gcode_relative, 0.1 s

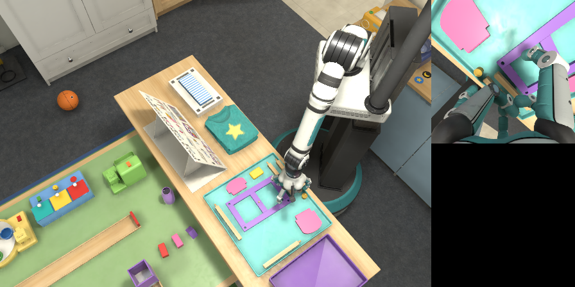R 192 469 81, -6 9 -99, 65 -76 -10, 39, tips 0 28 101, 60 -20 147, 16 22 108, -16 22 108, -60 -20 147. Base. Camera 337 1080 1518, 12 -47 -87, -98 -19 -3

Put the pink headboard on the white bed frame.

G91 G1 X-16.3 Y15.2 Z-3.2 A1.0 B1.0 C-0.2 S38.6
